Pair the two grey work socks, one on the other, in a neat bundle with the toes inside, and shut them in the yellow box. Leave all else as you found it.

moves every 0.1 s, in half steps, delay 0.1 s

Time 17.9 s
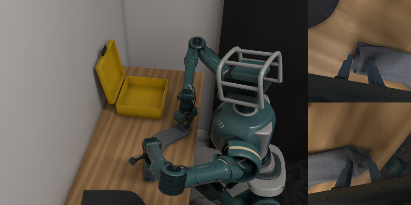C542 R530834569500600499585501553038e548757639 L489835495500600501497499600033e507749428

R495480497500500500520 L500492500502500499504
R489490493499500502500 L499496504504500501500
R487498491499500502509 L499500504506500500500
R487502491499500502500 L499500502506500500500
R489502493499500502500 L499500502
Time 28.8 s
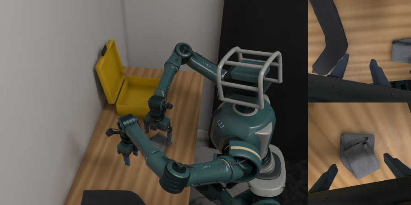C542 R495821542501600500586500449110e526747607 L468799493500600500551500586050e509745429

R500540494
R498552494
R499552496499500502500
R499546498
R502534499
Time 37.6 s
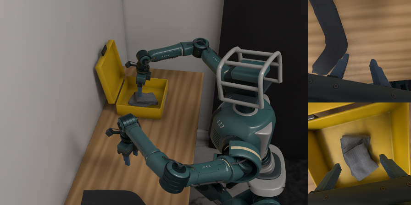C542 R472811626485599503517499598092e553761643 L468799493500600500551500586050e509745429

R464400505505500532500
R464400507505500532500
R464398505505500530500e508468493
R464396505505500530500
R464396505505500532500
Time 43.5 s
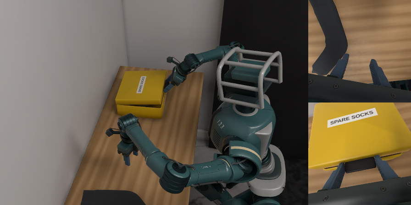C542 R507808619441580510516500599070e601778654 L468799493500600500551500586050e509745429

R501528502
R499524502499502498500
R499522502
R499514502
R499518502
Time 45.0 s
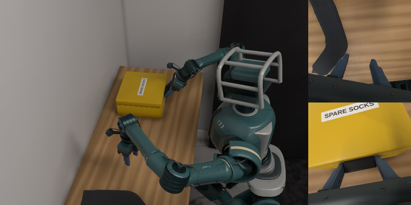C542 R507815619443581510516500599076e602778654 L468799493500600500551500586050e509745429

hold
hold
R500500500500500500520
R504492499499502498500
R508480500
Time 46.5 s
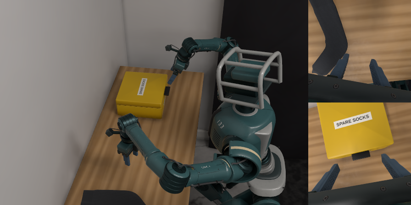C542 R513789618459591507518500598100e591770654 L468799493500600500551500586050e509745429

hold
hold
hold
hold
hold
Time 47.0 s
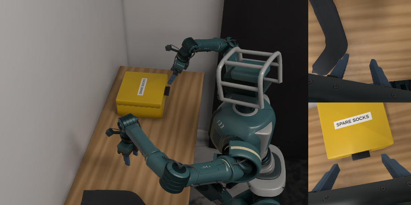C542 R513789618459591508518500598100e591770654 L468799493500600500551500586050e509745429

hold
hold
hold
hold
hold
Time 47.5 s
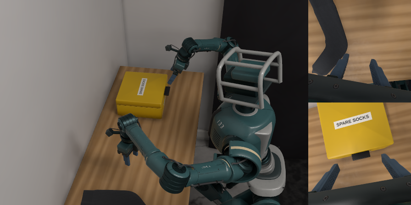C542 R513789618459591508518500598100e591770654 L468799493500600500551500586050e509745429

done
